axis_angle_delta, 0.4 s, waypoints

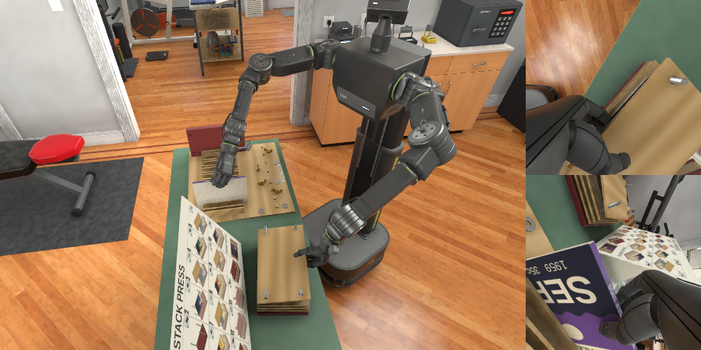R 707 -68 125, 47 -19 -86, 43 90 3, 7, tips 12 29 105, 17 48 106, 4 49 105, -11 49 102, -24 49 92. L 669 331 111, 68 -58 -44, 32 -31 90, 24, tips 12 -22 105, 18 -59 105, 3 -59 105, -10 -58 102, -23 -59 91. Base. Camera 1044 705 922, -41 -61 -68, -82 57 -2

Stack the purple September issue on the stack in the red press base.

right position: 0.0 0.0 0.7; gripper: 0.0; thumb: 0.4 2.7 -1.3; index: -0.1 -1.3 -0.6; middle: 0.0 -0.6 -0.3; ring: 0.1 -0.6 -0.1; little: 0.1 -0.4 0.0
left position: -1.5 1.0 -1.3; rotation: 0.49 0.87 0.08 6.5; gripper: 2.2; thumb: 0.0 0.0 0.0; index: 0.0 0.2 0.0; middle: 0.0 0.2 0.0; ring: 0.0 0.0 0.0; little: 0.0 0.0 0.0
base: 0.0 0.0 0.0
